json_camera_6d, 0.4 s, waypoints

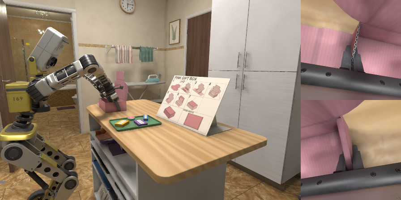R -231 59 1305, 37 87 34, 45 15 -88, 9. L -324 20 1511, 48 79 39, 45 16 -88, 2. Base. Camera 319, 0 -98 -18
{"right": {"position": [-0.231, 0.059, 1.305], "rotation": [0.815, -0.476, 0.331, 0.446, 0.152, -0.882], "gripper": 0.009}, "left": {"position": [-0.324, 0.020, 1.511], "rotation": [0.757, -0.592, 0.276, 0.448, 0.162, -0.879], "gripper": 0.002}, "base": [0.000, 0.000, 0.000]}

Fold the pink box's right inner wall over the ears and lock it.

{"right": {"position": [-0.232, 0.075, 1.311], "rotation": [0.810, -0.480, 0.338, 0.446, 0.128, -0.886], "gripper": 0.008}, "left": {"position": [-0.324, 0.031, 1.513], "rotation": [0.758, -0.594, 0.269, 0.441, 0.164, -0.883], "gripper": 0.000}, "base": [0.000, 0.000, 0.000]}
